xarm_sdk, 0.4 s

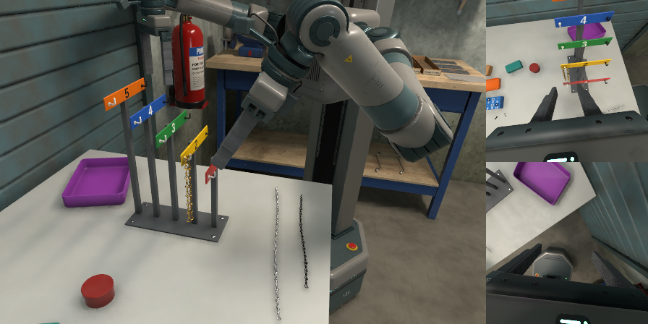R 617 -108 1032, 0 0 -100, 0 -100 0, 128. L 712 401 1025, 32 -39 -86, -73 -68 3, 50. Camera 1007 860 1303, -52 -71 -48, -82 58 3
right.set_servo_cartesian([617.5, -108.3, 1032.3, 179.9, 0.1, 0.0])
right.set_gripper_position(850)
left.set_servo_cartesian([712.3, 401.2, 1025.5, 177.9, -30.4, -46.3])
left.set_gripper_position(332)

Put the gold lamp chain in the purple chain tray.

right.set_servo_cartesian([617.4, -107.9, 1032.2, 179.9, 0.1, 0.0])
left.set_servo_cartesian([718.5, 395.5, 1032.6, 180.4, -29.9, -48.7])
left.set_gripper_position(312)
